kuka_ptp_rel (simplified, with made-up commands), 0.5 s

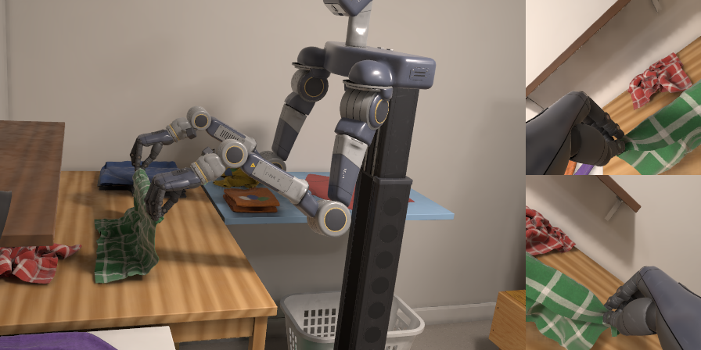R joints 3 24 -8 94 -1 -62 4, 618 -173 996, 34 1 -94, 94 2 34, 0, tips 15 41 125, 21 53 126, 2 50 126, -13 46 122, -28 49 109. L joints 33 27 -36 96 8 -61 9, 609 235 996, 34 1 -94, -94 -3 -34, 0, tips 15 -36 125, 21 -50 125, 2 -50 125, -13 -47 122, -27 -49 109. Torso joints 653. Base. Camera 758 1594 1493, -28 -92 -27, -96 26 9

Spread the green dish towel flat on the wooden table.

R: PTP_REL {A1 0.21, A2 -2.92, A3 -0.01, A4 2.23, A5 0.04, A6 -0.96, A7 -0.27}
L: PTP_REL {A1 1.11, A2 -3.08, A3 -0.30, A4 2.25, A5 -0.59, A6 -1.31, A7 -1.31}
